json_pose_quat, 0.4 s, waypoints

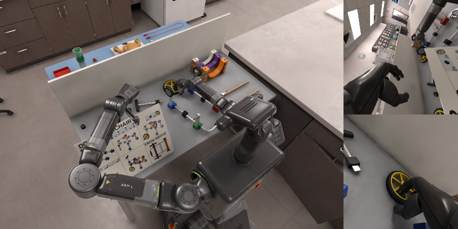R 686 -286 18, 12 1 -99, 99 6 12, 31, tips 15 24 124, 23 70 125, 6 70 126, -10 40 66, -22 39 60. L 567 127 341, 56 -10 -82, -25 93 -29, 43, tips 15 -18 124, 24 -75 125, 7 -76 126, -10 -40 66, -21 -39 60. Base. Camera -118 404 1179, 46 -37 -81, -59 -81 3
{"right": {"position": [0.686, -0.286, 0.018], "rotation": [0.042, 0.682, 0.728, 0.045], "gripper": 0.031, "thumb": [0.015, 0.024, 0.124], "index": [0.023, 0.070, 0.125], "middle": [0.006, 0.070, 0.126], "ring": [-0.010, 0.040, 0.066], "little": [-0.022, 0.039, 0.060]}, "left": {"position": [0.567, 0.127, 0.341], "rotation": [0.282, -0.163, 0.940, -0.104], "gripper": 0.043, "thumb": [0.015, -0.018, 0.124], "index": [0.024, -0.075, 0.125], "middle": [0.007, -0.076, 0.126], "ring": [-0.010, -0.040, 0.066], "little": [-0.021, -0.039, 0.060]}, "base": [0.000, 0.000, 0.000]}

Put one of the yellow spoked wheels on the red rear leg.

{"right": {"position": [0.687, -0.286, 0.016], "rotation": [0.044, 0.683, 0.728, 0.047], "gripper": 0.016, "thumb": [0.015, 0.031, 0.124], "index": [0.023, 0.062, 0.125], "middle": [0.006, 0.060, 0.126], "ring": [-0.010, 0.040, 0.067], "little": [-0.021, 0.038, 0.060]}, "left": {"position": [0.568, 0.127, 0.341], "rotation": [0.282, -0.162, 0.940, -0.105], "thumb": [0.016, -0.018, 0.124], "index": [0.023, -0.075, 0.125], "ring": [-0.010, -0.041, 0.065], "little": [-0.022, -0.040, 0.058]}, "base": [0.000, -0.001, 0.000]}
